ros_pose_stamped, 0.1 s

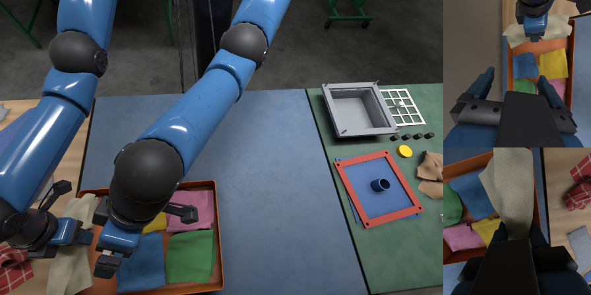R 759 -316 146, 16 1 -99, 5 -100 0, 45. L 756 -157 290, 37 -43 -82, -90 7 -44, 94. Base. Camera 738 10 704, -39 5 -92, 0 100 6
right_pose: {position: {x: 0.7593, y: -0.3160, z: 0.1456}, orientation: {x: -0.997, y: -0.026, z: -0.079, w: 0.001}}
right_gripper: {position: 0.0448}
left_pose: {position: {x: 0.7560, y: -0.1573, z: 0.2899}, orientation: {x: -0.613, y: 0.732, z: -0.298, w: 0.003}}
left_gripper: {position: 0.0940}
base: {forward: 0.0000, left: 0.0000, turn_left: 0.000}

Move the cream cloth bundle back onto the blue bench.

right_pose: {position: {x: 0.7587, y: -0.3157, z: 0.1681}, orientation: {x: -0.997, y: -0.026, z: -0.079, w: 0.002}}
right_gripper: {position: 0.0421}
left_pose: {position: {x: 0.7555, y: -0.1570, z: 0.3114}, orientation: {x: -0.612, y: 0.732, z: -0.298, w: 0.003}}
